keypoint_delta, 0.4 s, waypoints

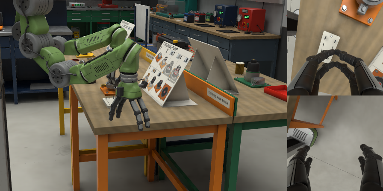R -41 484 1333, 1 100 0, 74 -1 -67, 126, tips 18 -74 147, 18 74 147, -18 74 147, -18 -74 147. L -119 492 1885, 1 100 0, 81 -1 59, 0, tips 18 6 147, 18 -8 147, -18 -6 146, -18 6 146. Base. Camera 589, 1 28 96, 100 -2 0

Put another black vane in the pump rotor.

R500500500500500500500499500 L504477551494500504503500495t500494497i500509496m500506497r500494497 B500500500
